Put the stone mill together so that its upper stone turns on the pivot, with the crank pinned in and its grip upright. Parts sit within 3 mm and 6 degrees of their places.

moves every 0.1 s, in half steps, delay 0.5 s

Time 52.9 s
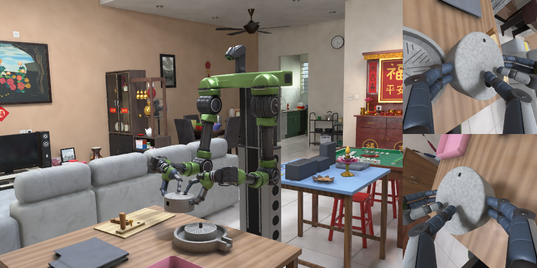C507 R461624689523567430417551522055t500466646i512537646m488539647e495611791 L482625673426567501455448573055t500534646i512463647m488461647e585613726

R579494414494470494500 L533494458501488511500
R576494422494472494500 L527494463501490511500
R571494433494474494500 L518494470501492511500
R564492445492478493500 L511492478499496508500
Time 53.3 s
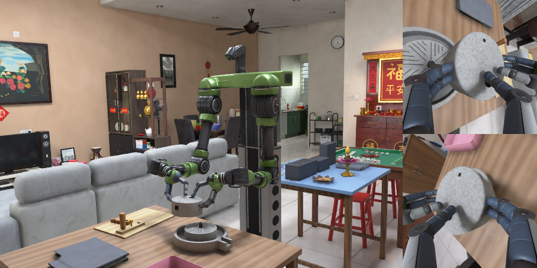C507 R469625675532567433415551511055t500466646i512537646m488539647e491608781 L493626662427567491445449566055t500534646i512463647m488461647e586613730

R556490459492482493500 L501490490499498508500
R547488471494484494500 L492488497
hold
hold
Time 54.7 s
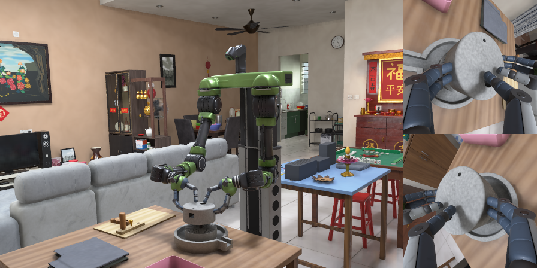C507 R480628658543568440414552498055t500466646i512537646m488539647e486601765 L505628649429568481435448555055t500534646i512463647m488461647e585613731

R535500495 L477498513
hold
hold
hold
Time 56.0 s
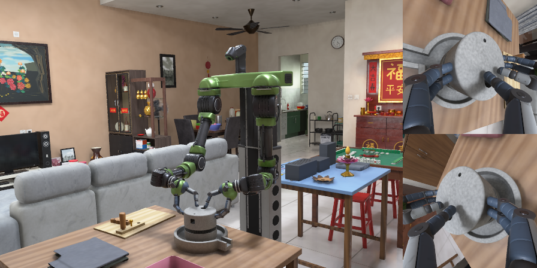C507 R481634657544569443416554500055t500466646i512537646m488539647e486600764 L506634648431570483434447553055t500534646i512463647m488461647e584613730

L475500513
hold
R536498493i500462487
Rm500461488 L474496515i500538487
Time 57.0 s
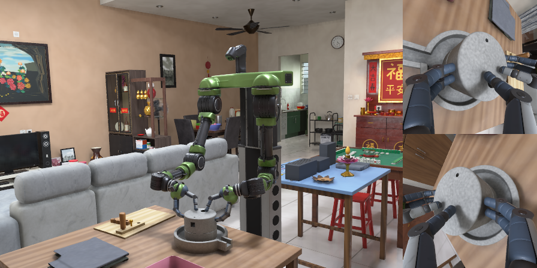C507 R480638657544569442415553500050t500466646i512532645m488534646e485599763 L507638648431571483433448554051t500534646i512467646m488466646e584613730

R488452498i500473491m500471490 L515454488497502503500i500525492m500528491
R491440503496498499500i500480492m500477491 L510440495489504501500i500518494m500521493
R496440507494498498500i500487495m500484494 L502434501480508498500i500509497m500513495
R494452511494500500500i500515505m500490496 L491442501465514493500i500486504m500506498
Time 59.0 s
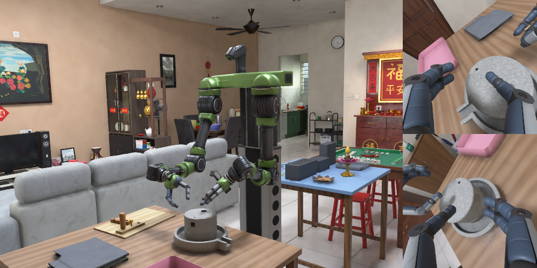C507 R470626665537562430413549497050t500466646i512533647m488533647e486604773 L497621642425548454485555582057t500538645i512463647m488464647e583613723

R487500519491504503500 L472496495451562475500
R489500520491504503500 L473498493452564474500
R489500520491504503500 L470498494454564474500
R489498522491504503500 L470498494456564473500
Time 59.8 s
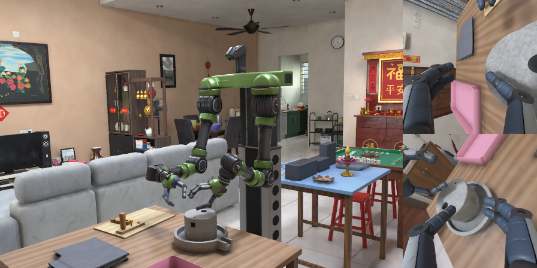C507 R465626671531554422411545496050t500466646i512533647m488533647e488607780 L486620640414548484545587520057t500538645i512463647m488464647e572612709

R489498520492502504500 L468502496466566463500
R489500520492504504500 L470502496466566462500
R489500522492504504500 L470504496469564460500
R489500522491504503500 L470506496470564458500
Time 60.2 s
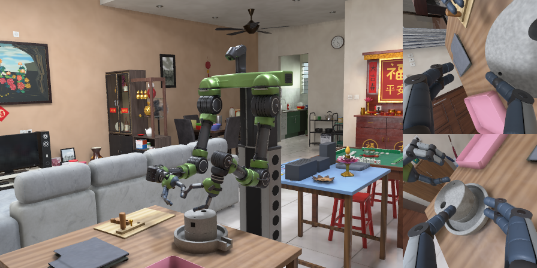C507 R462626675528551418410543496050t500466646i512533647m488533647e490608783 L481621640421562503559577478057t500538645i512463647m488464647e564609700

R487498521491504503500 L469508498472564457500
R487500519491504503500 L469512498473564455500
R487500519491504503500 L471514499473562453500
R489498520491504503500 L475518500476562452500
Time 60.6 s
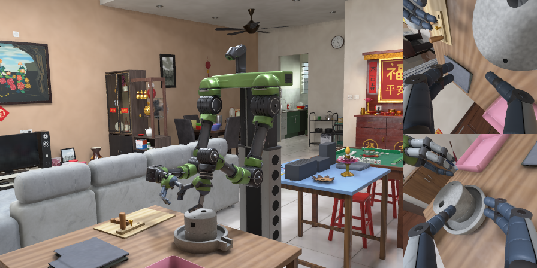C507 R460626678525547415409541496050t500466646i512533647m488533647e491609786 L476622639441579517558555440057t500538645i512463647m488464647e553605694

R489498520492504504500 L478520501476560450500
R489498520492504504500 L482522503480554451500
R491500516492502504500 L487520502481546456500
R494500513 L493514502486534466500
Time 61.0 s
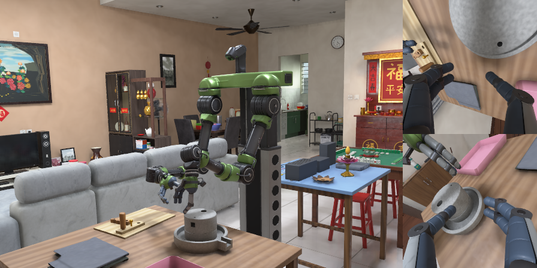C507 R457626681522543412408539496050t500466646i512533647m488533647e492610789 L471624638472594519540530413057t500538645i512463647m488464647e542599691

R497500509497502503500 L497510501490524478500
hold
R501498503 L502502501
hold
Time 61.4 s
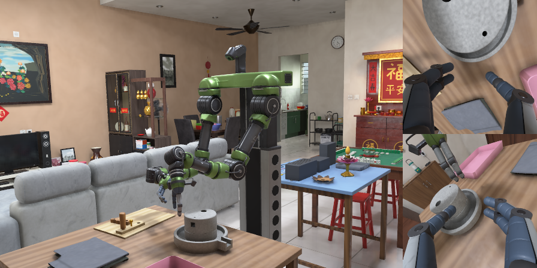C507 R455626684519539410407537496050t500466646i512533647m488533647e493611791 L468628637507599510512510401057t500538645i512463647m488464647e532594692

L502500501500500500500
hold
L501498503 B500499499
B502494491
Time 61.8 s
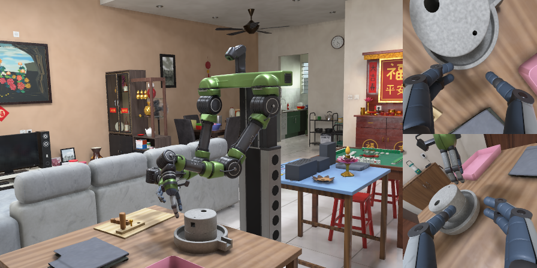C507 R454626685518537409407536496050t500466646i512533647m488533647e494611792 L467630637521598503499503400057t500538645i512463647m488464647e530593694

B506483477
B509470460
B512459446
B514452436
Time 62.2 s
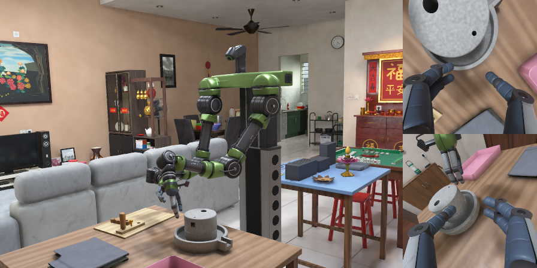C507 R454626685518537409407536496050t500466646i512533647m488533647e494611792 L467630637521598503499503400057t500538645i512463647m488464647e530593694

B515449432
B514449432
B513452436
B511459444
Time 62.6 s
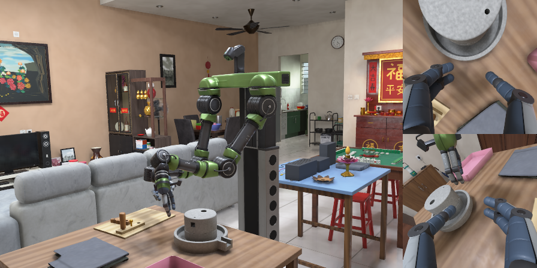C507 R440626699510538408406535504050t500466646i512533647m488533647e486611805 L449630650520598502491504400057t500538645i512463647m488464647e512593704

R508496496500500500500 B509469457
R504498495 B506481473
L505500491 B502493489
hold
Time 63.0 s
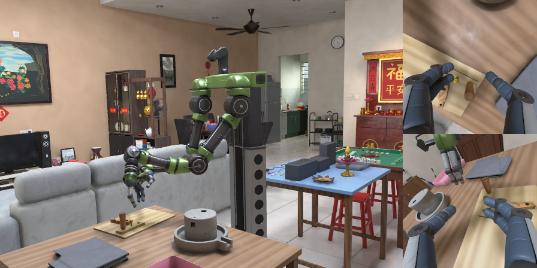C507 R407627740492537408409536523050t500466646i512533647m488533647e475611833 L406630690521598497471503404057t500538645i512463647m488464647e480594729

hold
hold
R498500506
hold
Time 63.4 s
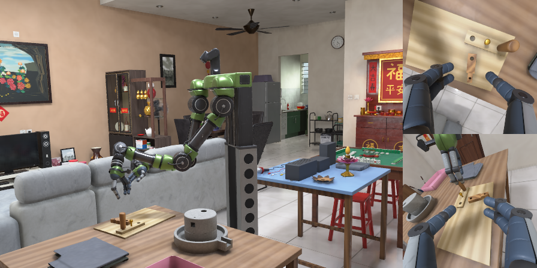C507 R394626765481537409413536532050t500466646i512533647m488533647e473611846 L388630716521598494460503408057t500538645i512463647m488464647e468594742

hold
hold
hold
hold
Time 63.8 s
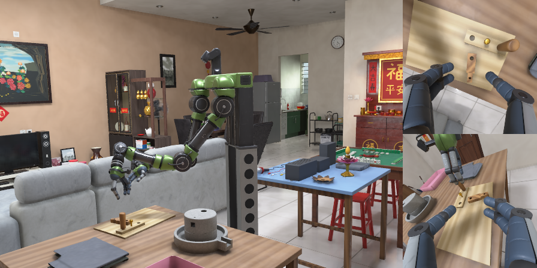C507 R396626763481537409412536533050t500466646i512533647m488533647e473611846 L389630713520598495461504408057t500538645i512463647m488464647e469593741

hold
hold
L502500501
L503508499501500503500
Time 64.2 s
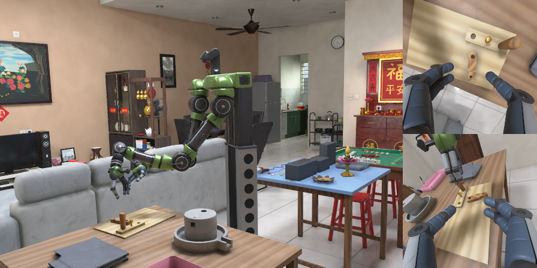C507 R395626764481537409413536533050t500466646i512533647m488533647e473611846 L388630715520598495461503408057t500538645i512463647m488464647e469594742

L505522497502500507500
L508548496504500512500
L509572492507500517500
L509588490510500522500
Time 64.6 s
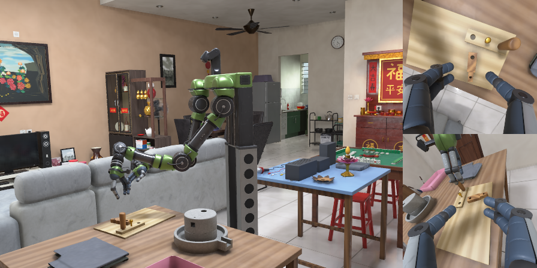C507 R395626763481537409413536533050t500466646i512533647m488533647e473611846 L389630714520598495461503408057t500538645i512463647m488464647e469594742

L509588490511498525500
L508570494508498520500
L506548496506498515500
L503524497504500508500
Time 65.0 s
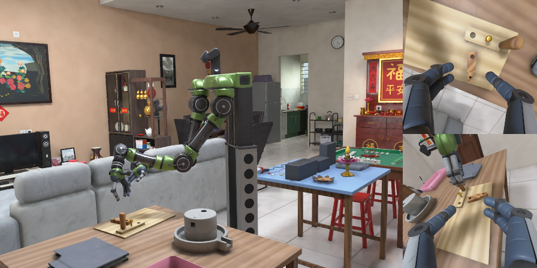C507 R395626763481537409412536533050t500466646i512533647m488533647e473611846 L389636714516599496460503408057t500538645i512463647m488464647e473597741

hold
hold
hold
hold
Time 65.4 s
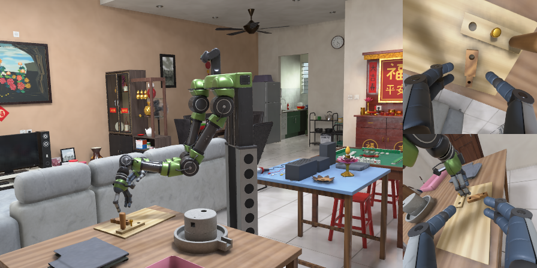C507 R395626763481537409412536533050t500466646i512533647m488533647e473611846 L390650712504600502461503408057t500538645i512463647m488464647e481601740

L504510501t500495500i500505500m500505500
L504522501
L504540501t500495500i500505500m500505500
L503550499t500495500i500505500m500505500
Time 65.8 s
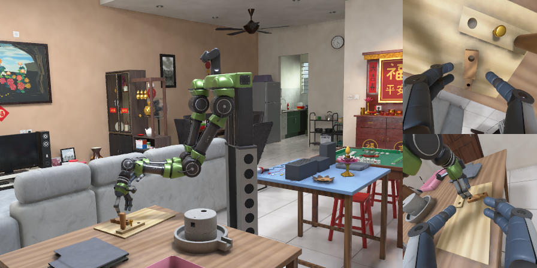C507 R395626763481537409413536533050t500466646i512533647m488533647e473611846 L390652712502600503461504408057t500538645i512463647m488464647e481602740

L503552499t500495500i500505500m500505500
L502546501t500495500i500505500m500505500
L502534501t500495500i500505500m500505500
L502522501t500495500i500505500m500505500
L502510501t500495500i500505500m500505500
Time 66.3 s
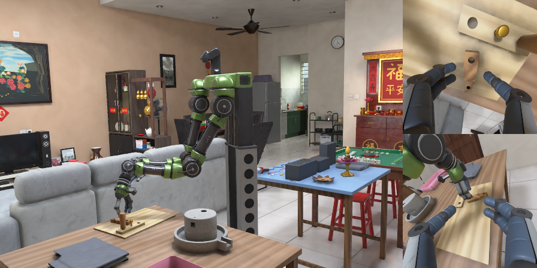C507 R395626763481537409412536533050t500466646i512533647m488533647e473611846 L390657712502600503461504408048t500533646i512468647m488468647e482602740

L502504501t500495500i500505500m500505500
Lt500498500i500505500m500505500
Lt500495499i500504499m500504499
Lt500485494i500511496m500511496
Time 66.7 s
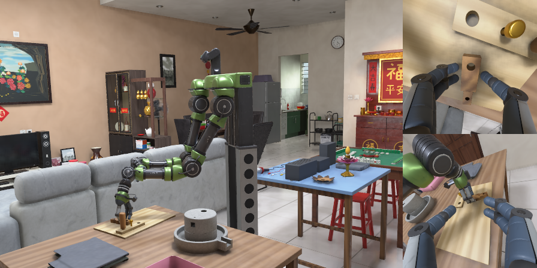C507 R395626763481537409413536533050t500466646i512533647m488533647e473611846 L390665712502600504461504408035t500526646i512474647m488474647e482602740

Lt500476489i500518493m500518493
Lt500475489i500519493m500519493
Li500520492m500520492
L502494501i500520493
L503486499499498502500
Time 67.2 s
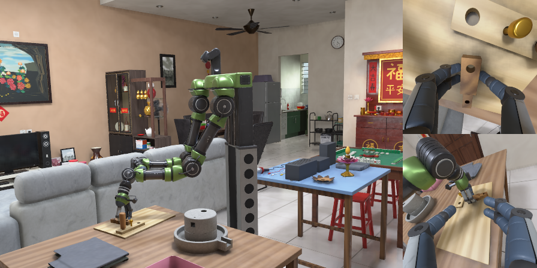C507 R395626763481537409412536533050t500466646i512533647m488533647e473611846 L390666712502600503461504408028t500523645i512478647m488478647e482602740

L503472497504490506500
L506456494510478509500
L510440489518462516500
L514430482525450521500
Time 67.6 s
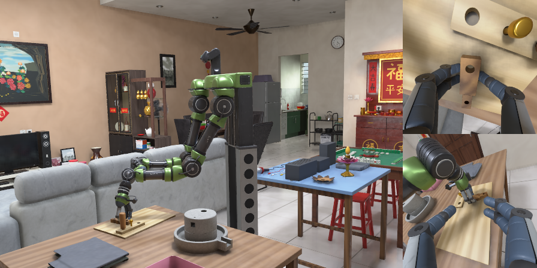C507 R395626763481537409412536533050t500466646i512533647m488533647e473611846 L390666712502600503461504408026t500521645i512478646m488478646e482602740

L522428471528438524500
L527430463530432525500
L532436454530430525500
L537444447530428525500
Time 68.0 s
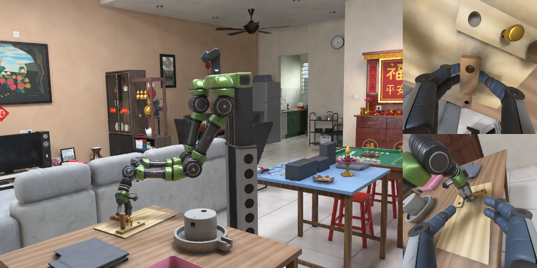C507 R395626763481537409413536533050t500466646i512533647m488533647e473611846 L391659711496600508471507404026t500521645i512478646m488478646e483603739

L540450442528428524500
L543458439528426524500
L545466435526426523500
L547472433527426521500
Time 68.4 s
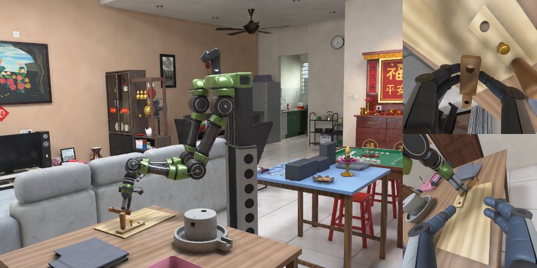C507 R395626763481537409412536532050t500466646i512533647m488533647e473611846 L394647706475595519507522403026t500521645i512478646m488478646e489605736

L548478432525426521500
L548482432525424519500
L548484432525424519500
L548486432524424516500
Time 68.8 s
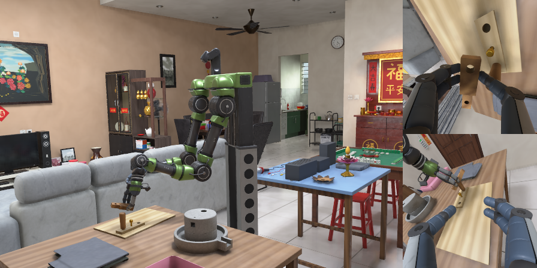C507 R395626763481537409412536532050t500466646i512533647m488533647e473611846 L401639695452586519543541420026t500521645i512478646m488478646e496607733

L548490432525424514500
L548492432525422514500
L550496432523422514500
L550496432523422512500
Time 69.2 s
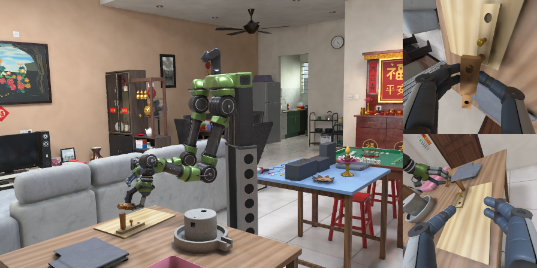C507 R395626763481537409412536533050t500466646i512533647m488533647e473611846 L408636682436577506567558453026t500521645i512478646m488478646e502609732

L550498432524422510500
L548498432524422510500
L548500432525422508500
L548502432525422508500
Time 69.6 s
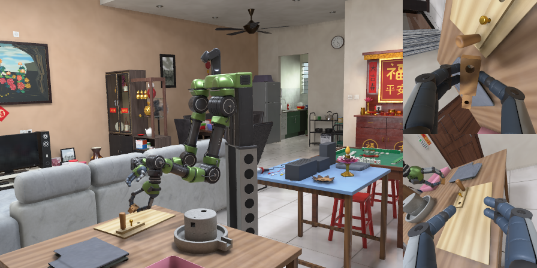C507 R395626763481537409412536533050t500466646i512533647m488533647e473611846 L416634670432571485573569496026t500521645i512478646m488478646e506610730

L548502432527422507500
L548502432527422507500
L550504432528422505500
L550506432528424505500
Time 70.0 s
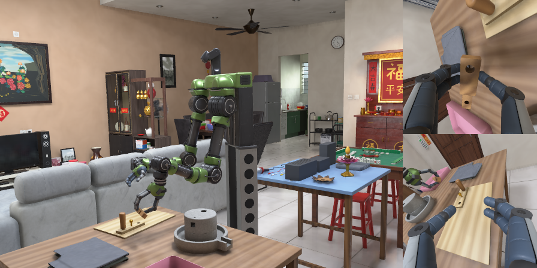C507 R395626763481537409412536533050t500466646i512533647m488533647e473611846 L425634657439571465560570539026t500521645i512478646m488478646e507609728

L550506432528424503500
L552506431528424503500
L552508431531424502500
L554508432532424500500
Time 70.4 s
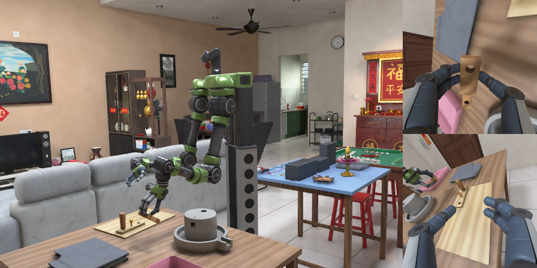C507 R395626763481537409412536533050t500466646i512533647m488533647e473611846 L433635644456576452530563572026t500521645i512478646m488478646e505608722

L554508432534424501500
L556510432534426501500
L558512433536426499500
L562512434536426499500
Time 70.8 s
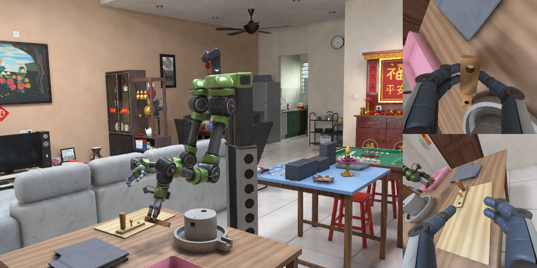C507 R395626763481537409412536533050t500466646i512533647m488533647e473611846 L443637632477584451492549587026t500521645i512478646m488478646e503604713

L565512437539428498500
L568514442540428499500
L571514452540430499500
L573516463540430499500
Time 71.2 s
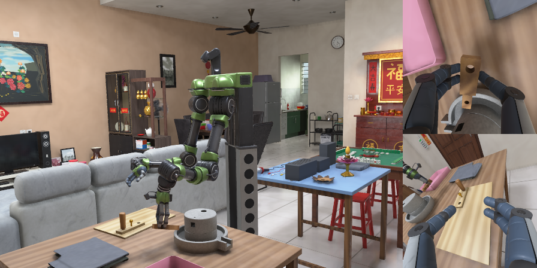C507 R395626763481537409412536533050t500466646i512533647m488533647e473611846 L452640620497593464453530583026t500521645i512478646m488478646e502598701

L571514481539436498500
L565510496536444499500
L548506507527460501500
L532502511517474499500
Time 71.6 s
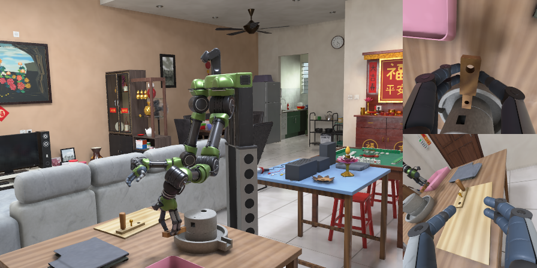C507 R395626763481537409412536533050t500466646i512533647m488533647e473611846 L464643610509599490421513560026t500521645i512478646m488478646e504587686

L517500512509486499500
L508498507
hold
hold
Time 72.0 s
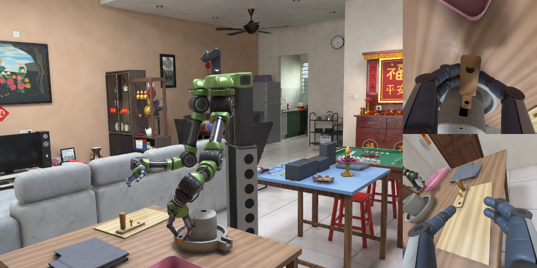C507 R395626763481537409412536533050t500466646i512533647m488533647e473611846 L475646608509598515405504531026t500521645i512478646m488478646e509580677

hold
Lt500477491i500521492m500521492
L501496504
L500496506
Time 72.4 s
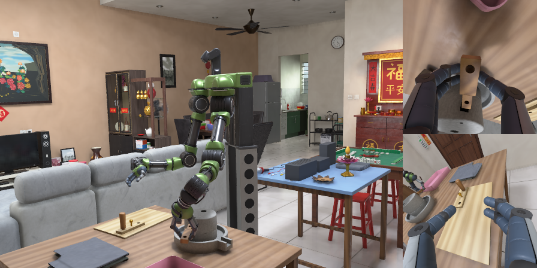C507 R395626763481537409412536533050t500466646i512533647m488533647e473611846 L477646609508598520403503525026t500521645i512478646m488478646e510580677

hold
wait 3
L504496508
L504496512498502499500
L506496515499504497500
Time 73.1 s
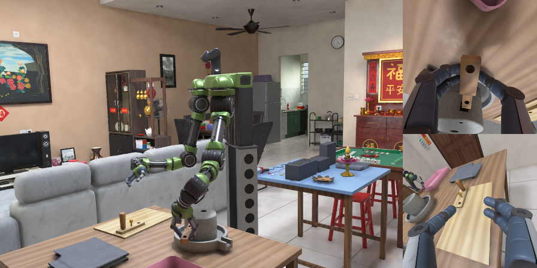C507 R395626763481537409412536533050t500466646i512533647m488533647e473611846 L477646609508598520403503525026t500521645i512478646m488479646e510581678

L504496514
L504496512499502497500
L504498512
L505496510
L506496508
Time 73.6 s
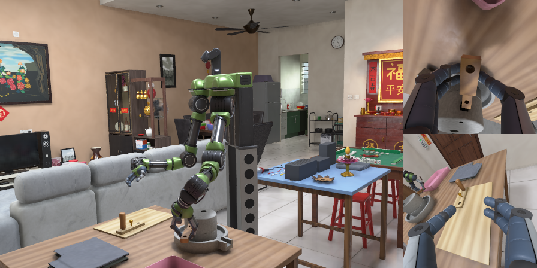C507 R395626763481537409412536533050t500466646i512533647m488533647e473611846 L477646610509598519403503525026t500521645i512478646m488479646e510583679

L506500506
L508502503
L508504503497502501500
L506502502495504503500
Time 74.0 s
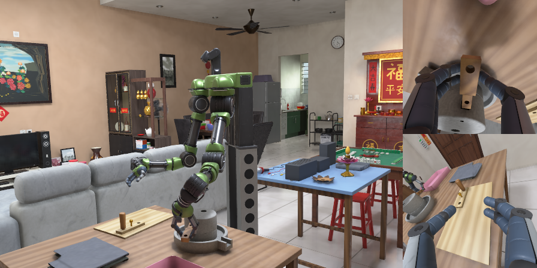C507 R395626763481537409412536533050t500466646i512533647m488533647e473611846 L478646612510598518404505527026t500521645i512478646m488479646e510585681

L501496504492508504500
L497492508491512503500
L495488509486514504500
L495488509486516504500
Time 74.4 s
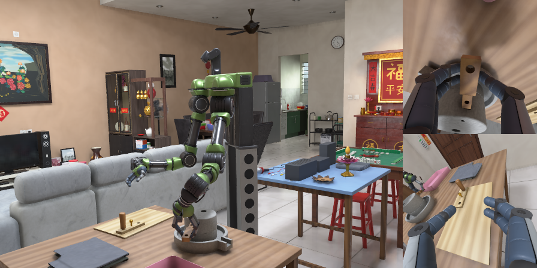C507 R395626763481537409412536533050t500466646i512533647m488533647e473611846 L479646612510598518404505527026t500521645i512478646m488479646e511585682

L495488509486516504500
L494488511488514504500
L494488511488514504500
L496488511490514505500
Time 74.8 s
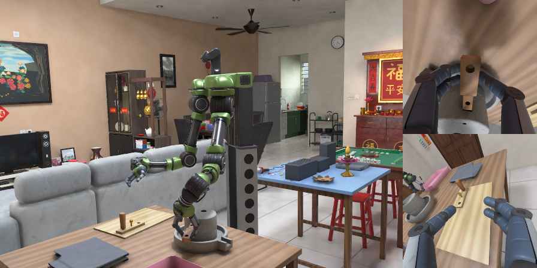C507 R395626763481537409413536533050t500466646i512533647m488533647e473611846 L479646613509599513405505531026t500522645i512478646m488479646e511588685

L496488511490514505500
L498488512490512505500
L499490515
L501492515
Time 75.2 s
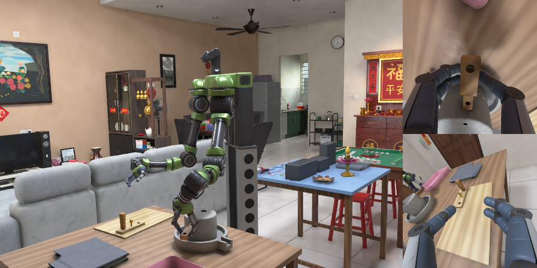C507 R395626763481537409413536533050t500466646i512533647m488533647e473611846 L477644614507600505408505538026t500522645i512478646m488479646e511592689

L502494513
L504496514
L506496515
L506496515
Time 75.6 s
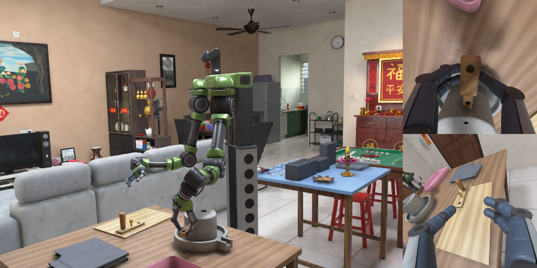C507 R395626763481537409412536533050t500466646i512533647m488533647e473611846 L476643615505600498411505545026t500522645i512478646m488479646e512594692

L508496515
L508496515
L508498515
L508498515
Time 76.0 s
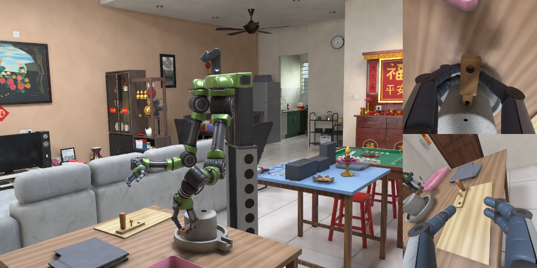C507 R395626763481537409412536533050t500466646i512533647m488533647e473611846 L477642617504600497411505545026t500522645i512479646m488479646e512596694

L508496515
L508496515
L508498515
L508498515
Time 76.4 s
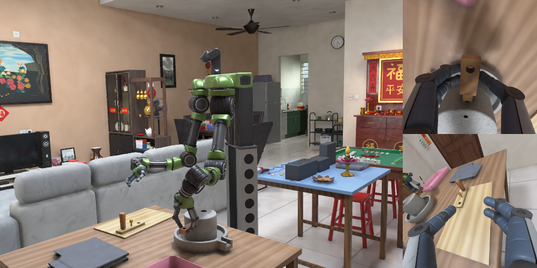C507 R395626763481537409412536533050t500466646i512533647m488533647e473611846 L477642619504600497411505546026t500522645i512479646m488479646e513597696

L506498513
L505496510
hold
hold
